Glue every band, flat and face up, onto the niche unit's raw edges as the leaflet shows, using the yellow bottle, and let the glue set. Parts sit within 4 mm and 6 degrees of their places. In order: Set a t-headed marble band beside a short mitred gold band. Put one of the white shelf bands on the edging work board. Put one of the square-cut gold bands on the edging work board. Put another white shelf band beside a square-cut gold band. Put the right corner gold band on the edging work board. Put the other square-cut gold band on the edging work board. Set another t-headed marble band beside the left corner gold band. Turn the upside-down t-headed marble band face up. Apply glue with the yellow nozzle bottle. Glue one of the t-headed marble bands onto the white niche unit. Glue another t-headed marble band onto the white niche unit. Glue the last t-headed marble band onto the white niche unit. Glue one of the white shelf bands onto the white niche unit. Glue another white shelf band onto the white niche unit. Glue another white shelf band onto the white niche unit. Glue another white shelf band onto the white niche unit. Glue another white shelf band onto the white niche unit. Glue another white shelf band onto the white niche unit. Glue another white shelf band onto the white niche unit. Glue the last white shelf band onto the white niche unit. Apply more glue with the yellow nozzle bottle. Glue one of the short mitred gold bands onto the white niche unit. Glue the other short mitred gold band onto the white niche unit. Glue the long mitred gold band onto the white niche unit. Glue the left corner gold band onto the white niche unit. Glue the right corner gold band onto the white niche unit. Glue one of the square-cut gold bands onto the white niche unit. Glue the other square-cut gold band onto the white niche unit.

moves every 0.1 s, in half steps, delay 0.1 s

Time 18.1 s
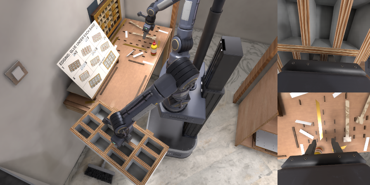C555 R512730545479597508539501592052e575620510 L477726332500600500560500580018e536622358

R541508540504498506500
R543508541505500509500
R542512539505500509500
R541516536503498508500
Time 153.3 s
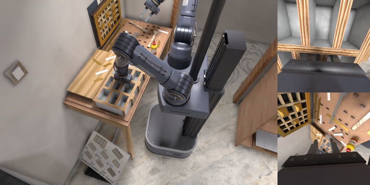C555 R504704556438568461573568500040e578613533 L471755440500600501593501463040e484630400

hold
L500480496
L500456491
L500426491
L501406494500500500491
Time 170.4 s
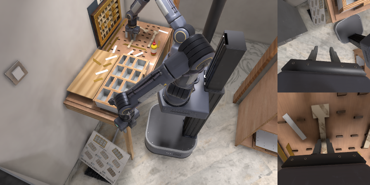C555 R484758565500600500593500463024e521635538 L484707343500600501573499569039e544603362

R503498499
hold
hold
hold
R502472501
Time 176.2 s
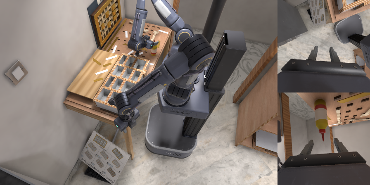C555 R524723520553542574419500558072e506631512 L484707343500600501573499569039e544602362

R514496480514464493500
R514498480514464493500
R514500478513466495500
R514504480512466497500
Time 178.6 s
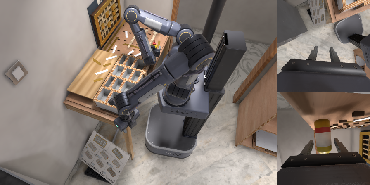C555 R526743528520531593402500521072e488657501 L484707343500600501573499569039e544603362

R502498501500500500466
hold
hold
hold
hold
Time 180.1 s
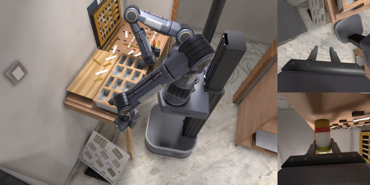C555 R526743528520531593402500521044e488657501 L484707343500600501573499569039e544603362

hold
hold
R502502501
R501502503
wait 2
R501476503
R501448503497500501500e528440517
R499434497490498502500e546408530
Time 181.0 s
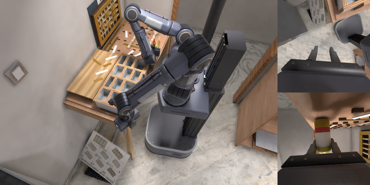C555 R526738528520532593402500521044e491651502 L484707343500600501573499569039e544603362

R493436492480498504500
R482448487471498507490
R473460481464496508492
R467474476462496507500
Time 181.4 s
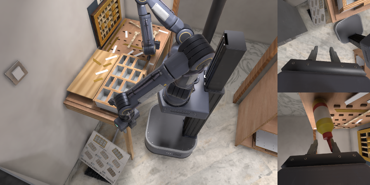C555 R522727525516551585402500519036e508628511 L484707343500600501573499569039e544603362

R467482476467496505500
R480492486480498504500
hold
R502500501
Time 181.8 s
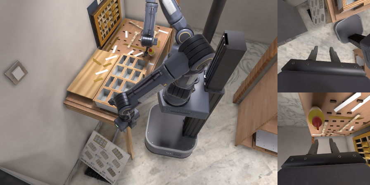C555 R518725522513564576401500517038e520620515 L484707343500600501573499569039e544603362

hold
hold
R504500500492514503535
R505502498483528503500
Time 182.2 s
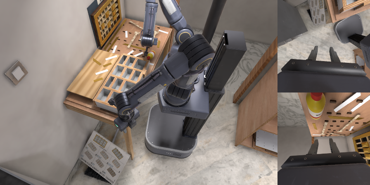C555 R518725522513564576402500518038e520620515 L484707343500600501573499569039e544603362

R506502496480534506500
R506502496480534506500
R503500497481534509500
R503502497482534510500
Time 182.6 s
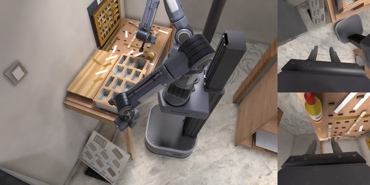C555 R518725521528576558410500544063e530616521 L484707343500600501573499569039e544603362

R504502495482534510500
R504500495482534511500
R502500496483532512500
R502500496485534513500
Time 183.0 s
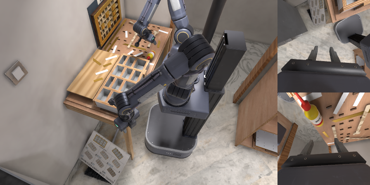C555 R519726520534584543422500562073e536614524 L484707343500600501573499569039e544603362

R502502496487534514500
R500500496486534516500
R500500496486532516500
R500500496488532517500
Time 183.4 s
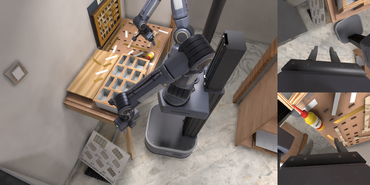C555 R518726519533591525439500580073e543612525 L484707343500600501573499569039e544603362

R499500497490534517500
R499500497490534517500
R499500497491534520500
R498498499494534519500
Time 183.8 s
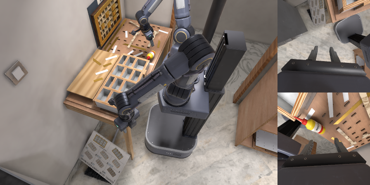C555 R517726519524597510463500593073e552609525 L484707343500600501573499569039e544603362

R497498501495536515500
R497498501496536509500
R501500503498536504500
R501500503500538500500
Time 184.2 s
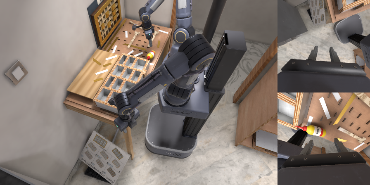C555 R517726519518598502489500599073e556608524 L484707343500600501573499569039e544603362

R503502499501538498500
R505506498500540496500
R506506496500540496500
R506506496499540497500
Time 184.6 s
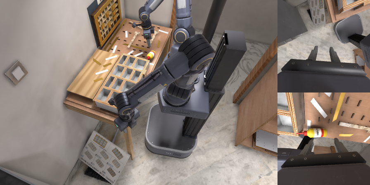C555 R517727519520598497515500599073e555609524 L484707343500600501573499569039e544603362

R505504494499538497500
R505504494499538497500
R505504494499538497500
R504504495499540497500
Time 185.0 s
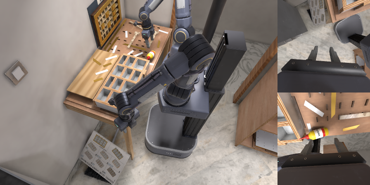C555 R518728518520597490545500589073e554609525 L484707343500600501573499569039e544603362

R504504495499540497500
R504504495498538499500
R505506494496538498500
R505504494497540497500
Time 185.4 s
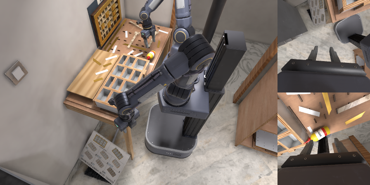C555 R519729516518597483569500573073e554609525 L484707343500600501573499569039e544603362

R504504495499540497500
R504504495498538499500
R503504493496538498500
R502504495496538498500
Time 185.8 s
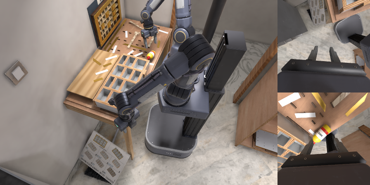C555 R519730516514596477585500553073e555609525 L484707343500600501573499569039e544603362

R502504495498538499500
R504504495498538499500
R502504495497540501500
R502504495496540500500
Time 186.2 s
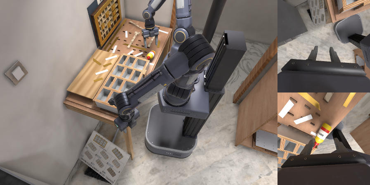C555 R519731514507596472597500523073e556609525 L484707343500600501573499569039e544603362

R502504495496540500500
R502504496498538499500
R502504496498538499500
R502504495497540501500
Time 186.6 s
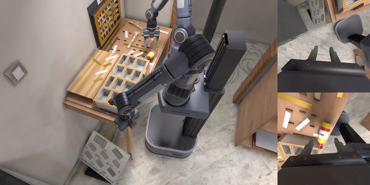C555 R519733513499595469600500495073e558609525 L484707343500600501573499569039e544603362

R502504496497540501500
R502504496497538501500
R505508494497530501500
R509512491497522501500
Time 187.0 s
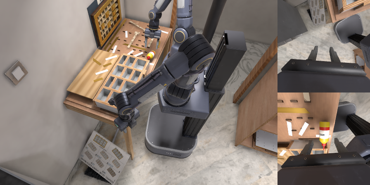C555 R519734512490594469595500468073e559608524 L484707343500600501573499569039e544603362

R507508494497514501500
R503502497500504500500
hold
hold
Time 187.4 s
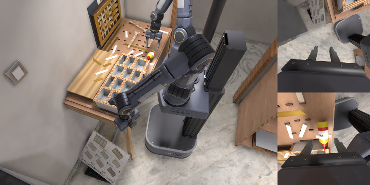C555 R520735511488594469593500463073e559608525 L484707343500600501573499569039e544603362

R498516495
R497534488502502501500e468522532
R496546485503502499500e457530537
R494548484
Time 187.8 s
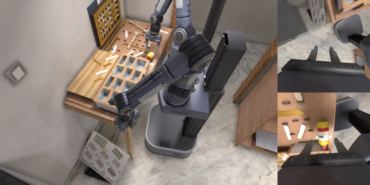C555 R519741510488595470593500462073e554612530 L484707343500600501573499569039e544603362

R495550482503500499500
R496548485504502500500
R497540488
R498530490503502499500
